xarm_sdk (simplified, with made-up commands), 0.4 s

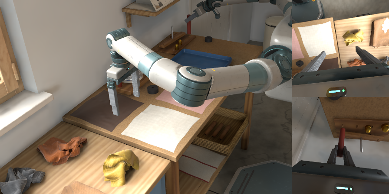R 800 -542 133, 78 -11 -62, 15 99 0, 23. L 529 532 228, 0 0 -100, 0 100 0, 128. Base. Camera -192 1446 990, 48 -69 -54, -85 -53 -7
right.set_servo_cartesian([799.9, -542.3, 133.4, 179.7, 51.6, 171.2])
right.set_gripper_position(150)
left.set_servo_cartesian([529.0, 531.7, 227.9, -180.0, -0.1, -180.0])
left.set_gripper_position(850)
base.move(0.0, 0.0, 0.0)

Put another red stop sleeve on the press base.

right.set_servo_cartesian([748.8, -485.3, 187.7, 179.7, 51.7, 171.2])
right.set_gripper_position(94)
left.set_servo_cartesian([528.9, 531.7, 227.9, -179.9, 0.0, -180.0])
base.move(0.0, 0.1, 0.0)
